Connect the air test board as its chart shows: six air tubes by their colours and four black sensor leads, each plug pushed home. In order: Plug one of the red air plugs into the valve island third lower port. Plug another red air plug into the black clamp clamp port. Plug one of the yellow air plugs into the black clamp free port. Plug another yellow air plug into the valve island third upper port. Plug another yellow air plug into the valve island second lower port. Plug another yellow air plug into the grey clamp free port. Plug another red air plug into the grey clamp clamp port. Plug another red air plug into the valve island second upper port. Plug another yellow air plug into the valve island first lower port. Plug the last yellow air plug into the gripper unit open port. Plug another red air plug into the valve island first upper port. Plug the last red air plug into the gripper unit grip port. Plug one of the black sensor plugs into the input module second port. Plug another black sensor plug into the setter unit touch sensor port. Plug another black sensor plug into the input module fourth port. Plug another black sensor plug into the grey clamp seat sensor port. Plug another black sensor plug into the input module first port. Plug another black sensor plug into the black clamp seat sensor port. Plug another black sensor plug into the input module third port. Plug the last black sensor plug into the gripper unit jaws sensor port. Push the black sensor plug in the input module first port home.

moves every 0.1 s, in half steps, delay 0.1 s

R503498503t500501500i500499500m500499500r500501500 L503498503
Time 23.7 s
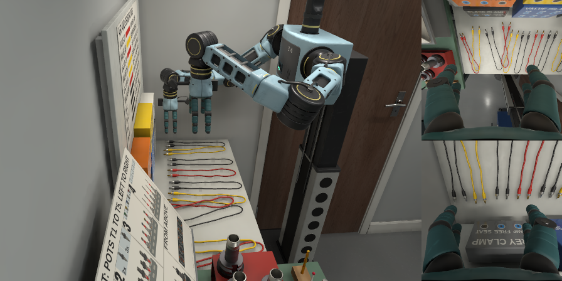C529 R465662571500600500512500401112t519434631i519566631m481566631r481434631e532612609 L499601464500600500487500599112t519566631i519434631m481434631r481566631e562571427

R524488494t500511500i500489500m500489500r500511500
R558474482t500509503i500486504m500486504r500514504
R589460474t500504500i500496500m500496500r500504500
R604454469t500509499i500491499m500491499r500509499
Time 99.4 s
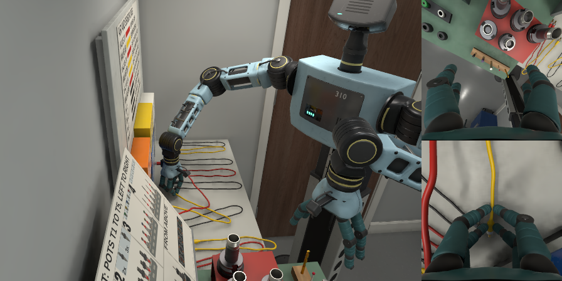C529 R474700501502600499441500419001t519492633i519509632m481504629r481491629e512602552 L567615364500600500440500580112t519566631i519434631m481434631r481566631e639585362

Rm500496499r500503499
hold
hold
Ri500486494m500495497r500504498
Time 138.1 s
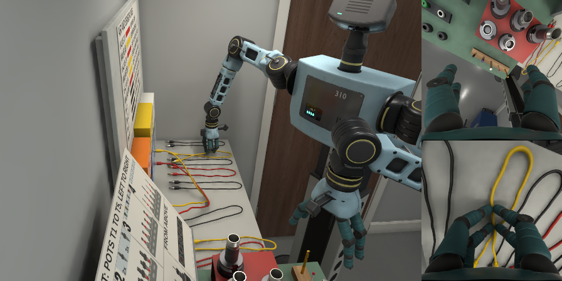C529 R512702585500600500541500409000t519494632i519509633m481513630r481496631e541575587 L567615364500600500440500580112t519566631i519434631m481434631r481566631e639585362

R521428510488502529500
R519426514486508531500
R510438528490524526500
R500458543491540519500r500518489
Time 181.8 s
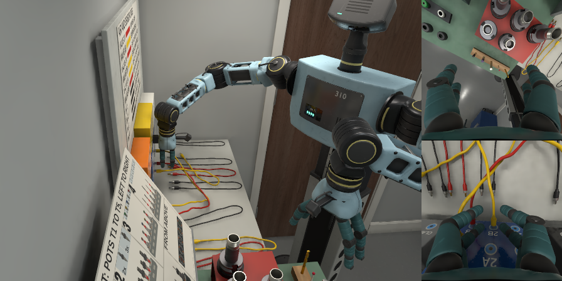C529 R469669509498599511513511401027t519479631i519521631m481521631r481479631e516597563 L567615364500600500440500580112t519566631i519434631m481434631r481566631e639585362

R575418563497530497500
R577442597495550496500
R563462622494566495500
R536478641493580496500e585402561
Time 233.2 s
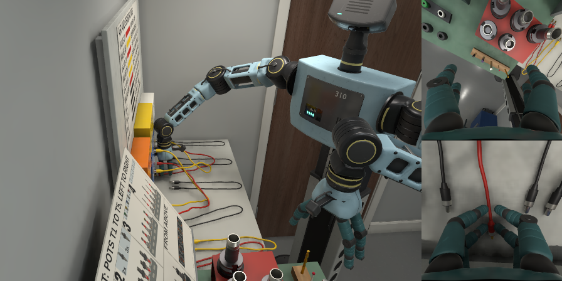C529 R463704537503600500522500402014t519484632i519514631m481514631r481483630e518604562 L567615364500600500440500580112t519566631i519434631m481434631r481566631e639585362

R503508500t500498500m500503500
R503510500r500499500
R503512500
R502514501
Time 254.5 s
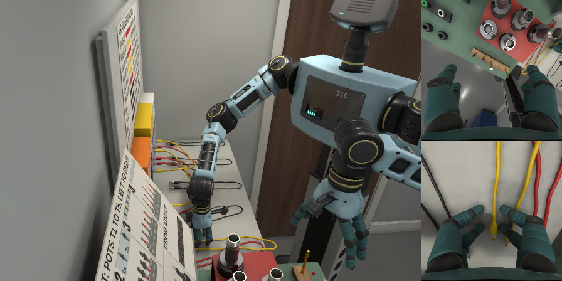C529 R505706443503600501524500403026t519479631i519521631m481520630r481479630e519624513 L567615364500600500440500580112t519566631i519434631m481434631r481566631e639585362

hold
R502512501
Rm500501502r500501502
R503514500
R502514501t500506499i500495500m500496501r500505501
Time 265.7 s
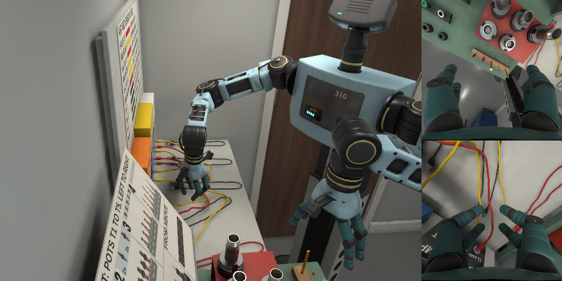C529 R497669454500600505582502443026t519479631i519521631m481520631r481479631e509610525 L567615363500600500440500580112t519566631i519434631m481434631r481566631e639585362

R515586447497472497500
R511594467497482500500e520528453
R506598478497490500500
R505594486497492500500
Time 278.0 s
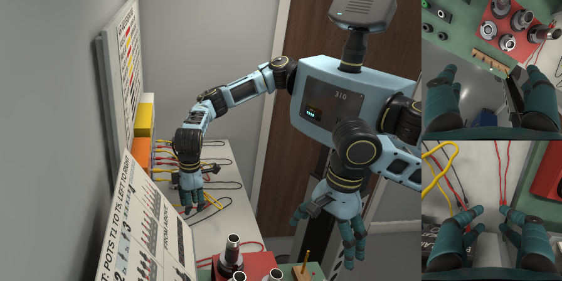C529 R496662427506600497536495407025t519479631i519520631m481521631r481479631e513609501 L567615363500600500440500580112t519566631i519434631m481434631r481566631e639585362

R506602457496492502500
R503570476
R502536491
hold
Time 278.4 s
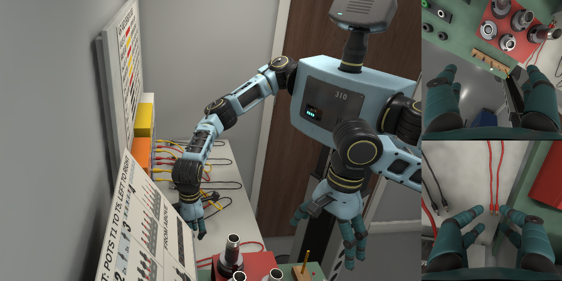C529 R497678419507600496540494409025t519479631i519520631m481521631r481479631e519612494 L567615363500600500440500580112t519566631i519434631m481434631r481566631e639585362

hold
hold
hold
R500502503
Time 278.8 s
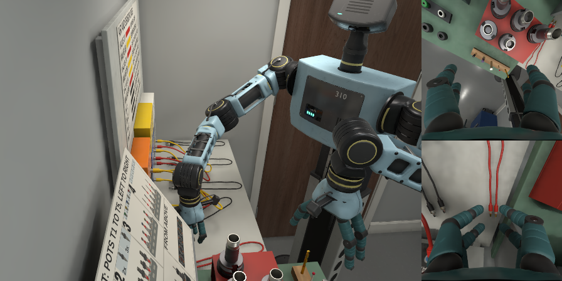C529 R497679419506600496541494409025t519479631i519520631m481521631r481479631e519612494 L567615364500600500440500580112t519566631i519434631m481434631r481566631e640585362

R500508503e500502494 L500498503e494506500
R500516503e500510494 Le492512501
R500524503e500522494 L500496503e489518501
R502534504e501534496 Le486524501
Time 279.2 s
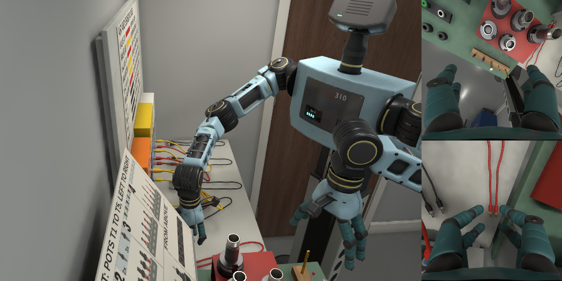C529 R497681419506600495541494409025t519479631i519520631m481521631r481479631e518613494 L567615363500600500440500580112t519566631i519434631m481434631r481566631e639586362

R502540504e501542496 Le484528500
R502544504e501546496 L502498504e483530501
R500544503e501546496 Le486526501
R500542503e501544496 Le489518501
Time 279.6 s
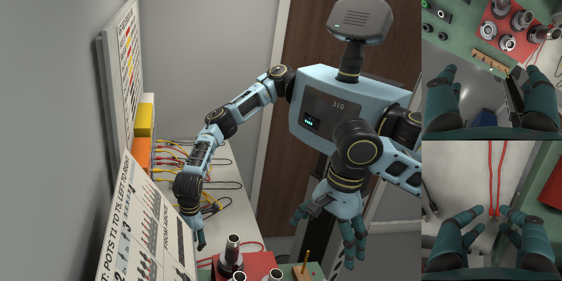C529 R497688419506600496541494409025t519479631i519520631m481521631r481479631e518619494 L567615363500600500440500580112t519566631i519434631m481434631r481566631e637590362

R500536503e501538496 Le490510502
R502528504e501530496 L500500503e493506502
R503518503e501518496
hold
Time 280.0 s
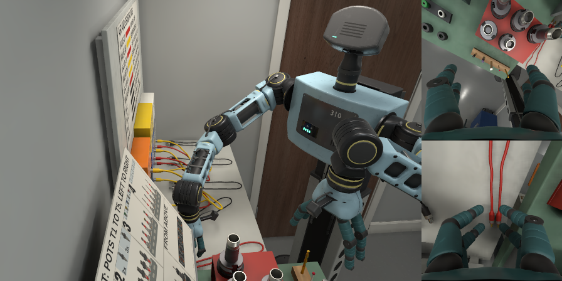C529 R497694419506600496541494409025t519479631i519520631m481521631r481479631e518626494 L567615363500600500440500580112t519566631i519434631m481434631r481566631e636593362

hold
R500500503
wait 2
R515514513503502503500
R530528524506504508500
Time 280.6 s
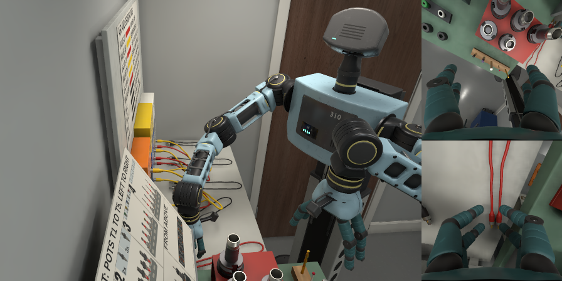C529 R497695419506600496540494409025t519479631i519520631m481521631r481479631e518627494 L567615363500600500440500580112t519566631i519434631m481434631r481566631e636593362

R533538526508504509500 L502498504
R528540522506504508500
R518540516
R508536509
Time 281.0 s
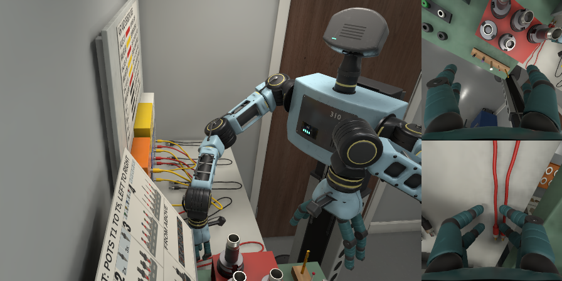C529 R502702423500600500538500408025t519479631i519520631m481521631r481479631e519632497 L567615364500600500440500580112t519566631i519434631m481434631r481566631e636593362

R503524505
hold
R497502513
R493500523
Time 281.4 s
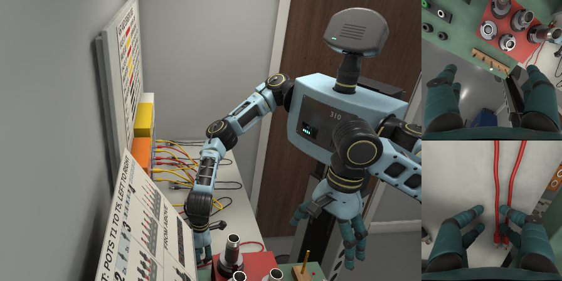C529 R503705423500600500538500408025t519479631i519520631m481521631r481479631e520633496 L567615363500600500440500580112t519566631i519434631m481434631r481566631e636593362

R489500530
R488500532
R492500525m500500501
R497498513
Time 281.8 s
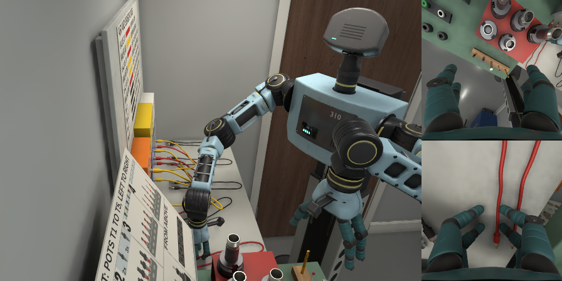C529 R501705428500600500538500408024t519480631i519520631m481521631r481479631e518633501 L567615363500600500440500580112t519566631i519434631m481434631r481566631e636593362

R501488498
R502478489
R484468478
R467466474
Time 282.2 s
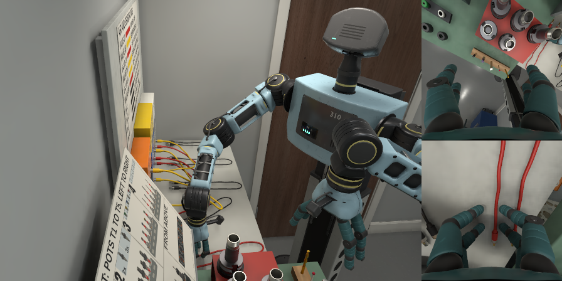C529 R500703427500600500538500408025t519479631i519520631m481521632r481479631e518632500 L567615363500600500440500580112t519566631i519434631m481434631r481566631e636593362

R469474478
hold
hold
R499498502
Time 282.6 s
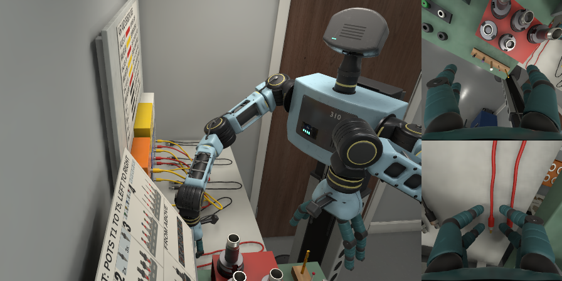C529 R496700424501600500538500408025t519479631i519520631m481521632r481479631e518630496 L567615363500600500440500580112t519566631i519434631m481434631r481566631e636593362

hold
hold
hold
R500516503501504496500
R497534503502508494500
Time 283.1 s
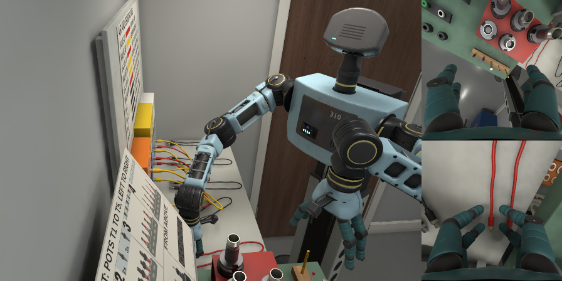C529 R496700424501600500538500408025t519479631i519520631m481521632r481479631e518629496 L567615363500600500440500580112t519566631i519434631m481434631r481566631e636593362

R497542503502508494500
R500538503
R502524504
Rm500501500
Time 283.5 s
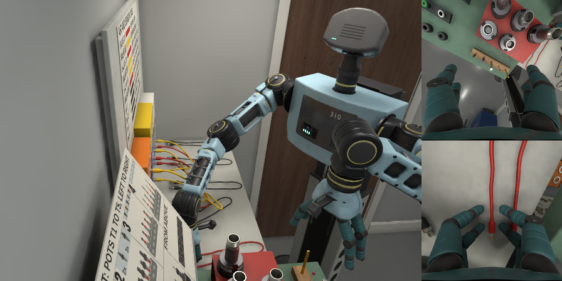C529 R495705423504600501535500406025t519479631i519520631m481520631r481479631e521630492 L567615363500600500440500580112t519566631i519434631m481434631r481566631e636593362

hold
hold
R502516504
Rm500501501
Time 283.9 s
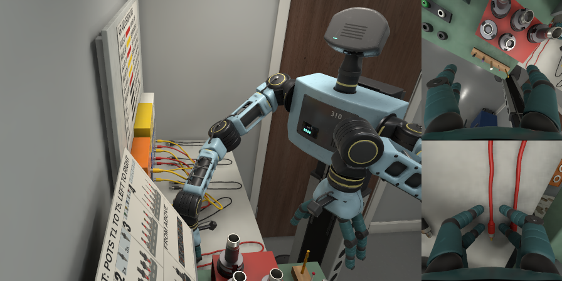C529 R495705423503600501534500406025t519480631i519520631m481520630r481479630e522630491 L567615364500600500440500580112t519566631i519434631m481434631r481566631e636593362

Rr500501501
Rt500506500i500495500m500496501r500505501
Rm500491501r500510501
Ri500495500
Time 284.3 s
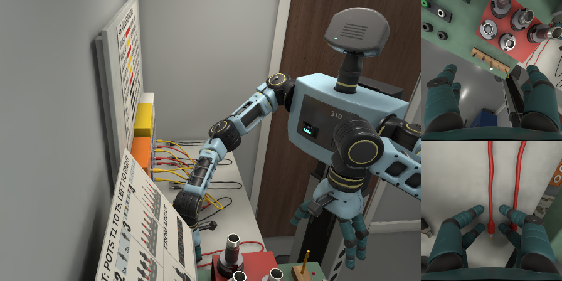C529 R495705423502600501534500406021t519481631i519519631m481520631r481479631e522630491 L567615364500600500440500580112t519566631i519434631m481434631r481566631e636593362

Rt500506500i500495500m500495500r500507500
Ri500495500m500494500
Rr500507499
R502518504
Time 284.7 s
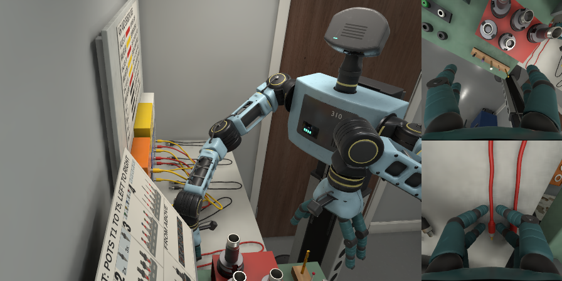C529 R495705423502600501534500406008t519488631i519513631m481514631r481480632e522630491 L567615364500600500440500580112t519566631i519434631m481434631r481566631e636593362

Rm500497500r500506500
hold
hold
Rt500501500i500499500m500499500r500502500
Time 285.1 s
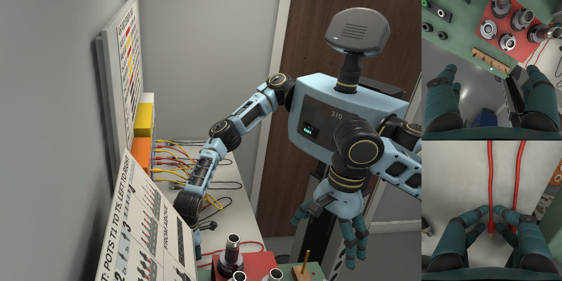C529 R495705423502600501534500406006t519489631i519511631m481513631r481480632e522630491 L567615364500600500440500580112t519566631i519434631m481434631r481566631e636593362

R500514506t500506498i500492497m500492497r500509497
R500510506t500509496i500487494m500486494r500515495
R500504506t500512494i500483491m500481491r500521492
R503494503t500512494i500482491m500483492r500520493
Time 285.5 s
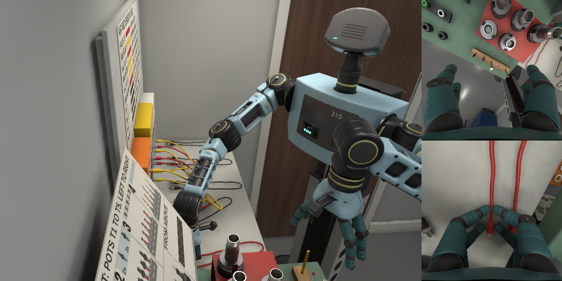C529 R495706424502600501534501406002t519491631i519509630m481509630r481482630e522630491 L567615364500600500440500580112t519566631i519434631m481434631r481566631e636593362

R503480503
R503468503
R502468504
hold
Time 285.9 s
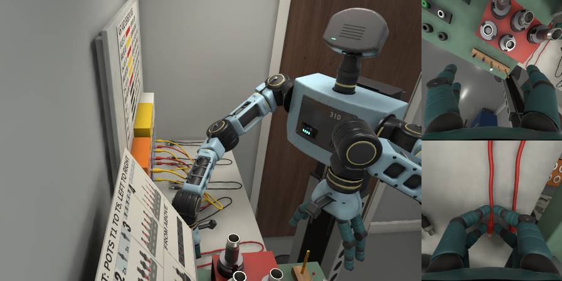C529 R495703423503600501534500406001t519491630i519508630m481509630r481485630e520630493 L567616363500600500440500580112t519566631i519434631m481434631r481566631e636593362

hold
hold
hold
hold
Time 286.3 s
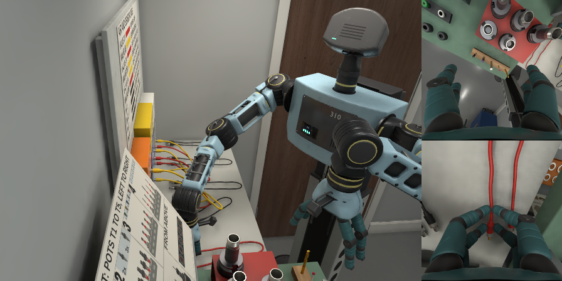C529 R495701424504600501534500406001t519491630i519508630m481509630r481485630e520630493 L567615363500600500440500580112t519566631i519434631m481434631r481566631e636593362

R516458512
R530418521500502500500t500514493i500479489m500480490r500521491e466484545
R537390527500504500500t500515493i500479488m500479489r500521490e461476554
R540382530500506500500i500478488e465472546
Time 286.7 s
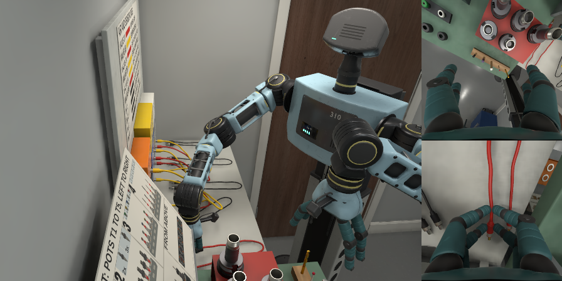C529 R497695424503600501534500406001t519491630i519508630m481509630r481485630e517629497 L567615363500600500440500580112t519566631i519434631m481434631r481566631e636593362

R540380533500506500500r500521490
R539380537
R536382544502506501500
R532384555
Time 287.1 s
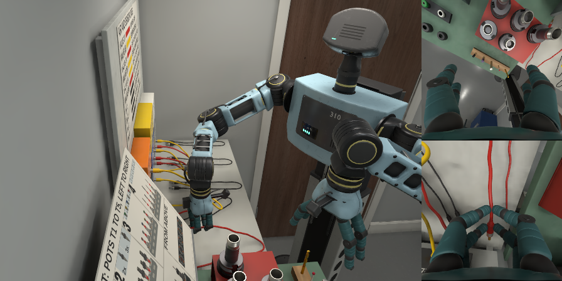C529 R504675429502600500531499405000t519492630i519508630m481509630r481485630e511624506 L567615364500600500440500580112t519566631i519434631m481434631r481566631e636593362

R529384560503506500500e472448544
R524388566e466422550
R519398578501506498500e468412567
R512412593501506498500e476418582
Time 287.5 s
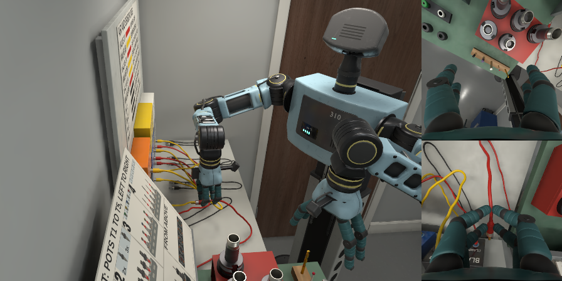C529 R509655439501600500528499404000t519492630i519508630m481509630r481486630e506616514 L567615363500600500440500580112t519566631i519434631m481434631r481566631e636593362

R499438608501506498500e487436603
R488462620501506498500e500458609
R477484626e512476620
R470496628503506500500
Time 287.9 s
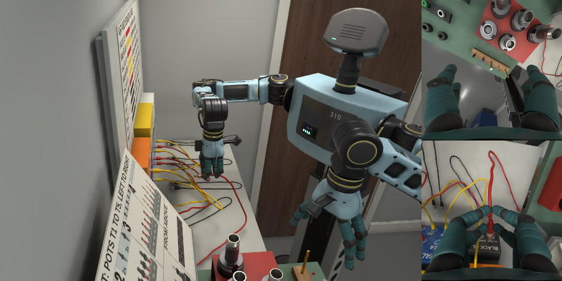C529 R509644456500600499525499403000t519492630i519508630m481509630r481486630e503605531 L567615363500600500440500580112t519566631i519434631m481434631r481566631e636593362

R461510623
R454522614503504500500
R443538599502504501500
R435550584502504501500
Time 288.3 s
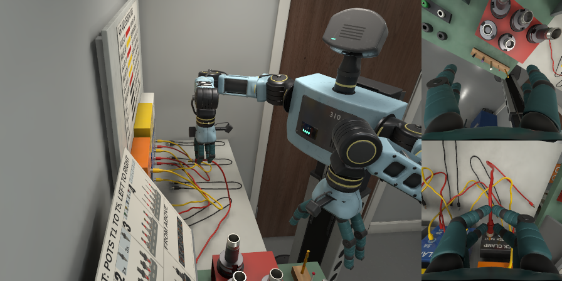C529 R503645476500600499523499403000t519492630i519507630m481509630r481486630e508603552 L567615364500600500440500580112t519566631i519434631m481434631r481566631e636593362

R430558574502504501500
R427562569
R427560559
R428556549502502501500
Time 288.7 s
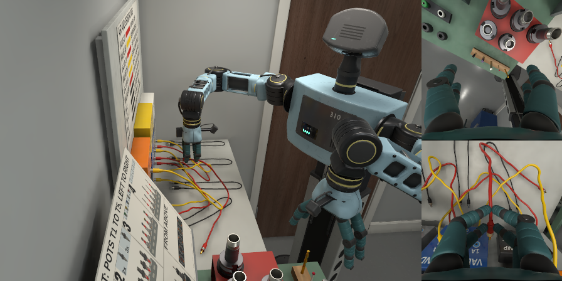C529 R491654490500600499521499402000t519492630i519507630m481509630r481486630e514603563 L567615364500600500440500580112t519566631i519434631m481434631r481566631e636593362

R435546531
R441536515500502503500
R448528505
R453522499
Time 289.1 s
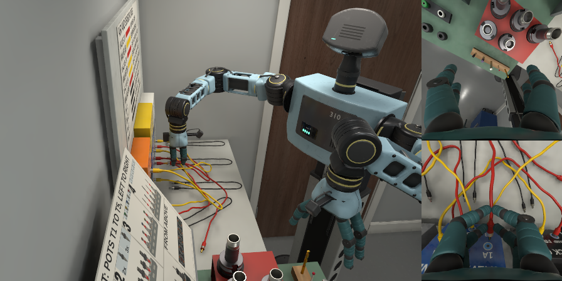C529 R478664496500600500520500402000t519492630i519507630m481509630r481486630e514605563 L567615364500600500440500580112t519566631i519434631m481434631r481566631e636593362

R470514498r500522490
hold
hold
hold
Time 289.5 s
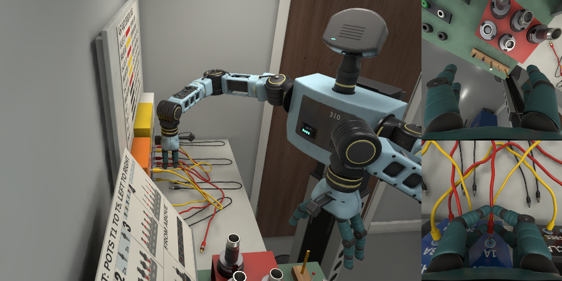C529 R473666496500600500519500402000t519492630i519507630m481509630r481486630e513606561 L567615364500600500440500580112t519566631i519434631m481434631r481566631e636593362

hold
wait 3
R501498498
Rm500478488
R503496500
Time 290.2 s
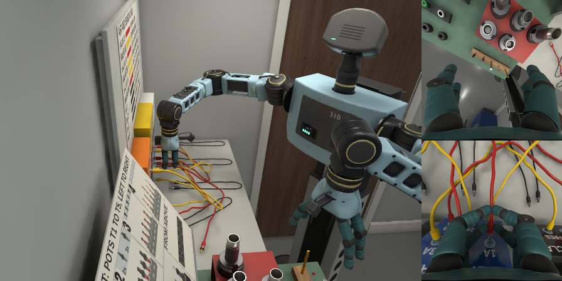C529 R472666496499600500519500402000t519492630i519507630m481509630r481486630e513606561 L567615364500600500440500580112t519566631i519434631m481434631r481566631e636593362

R503498500
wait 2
R500498500
R496496499500504500500
R491496498500506500500
R490498499
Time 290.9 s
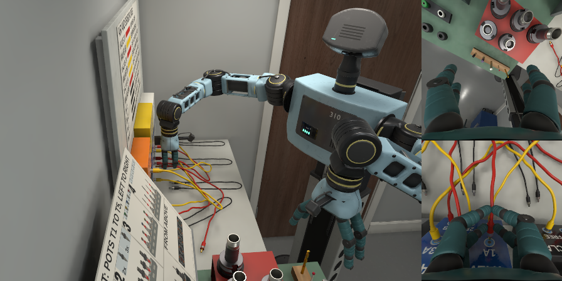C529 R472666495499600500518500402000t519493630i519507630m481509630r481486630e513606560 L567615364500600500440500580112t519566631i519434631m481434631r481566631e636593362

R489500498
R490502499
R490502499
R493500499
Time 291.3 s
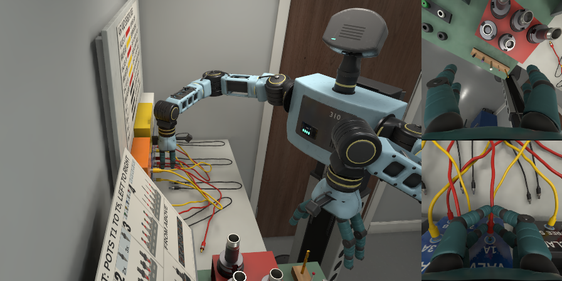C529 R470666495500600500517500401000t519493630i519507630m481509630r481486630e512606559 L567615364500600500440500580112t519566631i519434631m481434631r481566631e636593362

hold
hold
hold
Rt500514493i500478488r500522489
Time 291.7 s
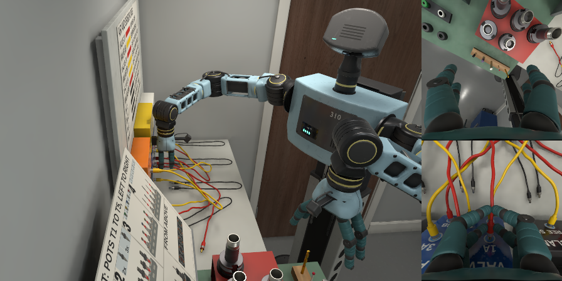C529 R469666495499600500517500401000t519493630i519507630m481509630r481486630e512607558 L567615364500600500440500580112t519566631i519434631m481434631r481566631e636593362

R496500502t500515492i500478487m500477487
R493500502r500523488
R490502502
R487502499
R486502498
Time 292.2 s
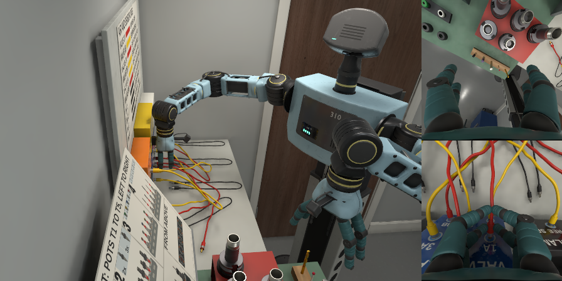C529 R468666495500600500517500401000t519493630i519507630m481509630r481486630e512607558 L567615364500600500440500580112t519566631i519434631m481434631r481566631e636593362

R483500498r500523489
R482502500
R479502500
R479502500
